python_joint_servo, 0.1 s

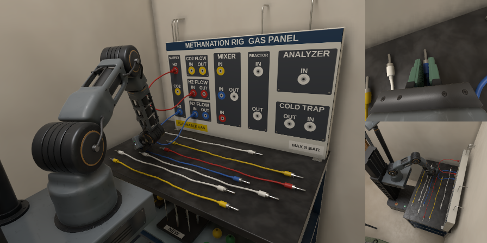R joints -20 55 105 111 49 21, 496 301 23, 21 83 -52, 97 -24 1, 14. Torso joints 512. Base. Camera -157 -483 485, 74 57 -35, 58 -81 -10
arm.servo_j([-0.351, 0.961, 1.839, 1.941, 0.857, 0.365])
arm.gripper.move(0.014)
torso.move(0.512)
base.move(0.000, 0.000, 0.000)

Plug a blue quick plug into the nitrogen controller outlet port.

arm.servo_j([-0.354, 0.931, 1.860, 1.941, 0.853, 0.384])
arm.gripper.move(0.000)
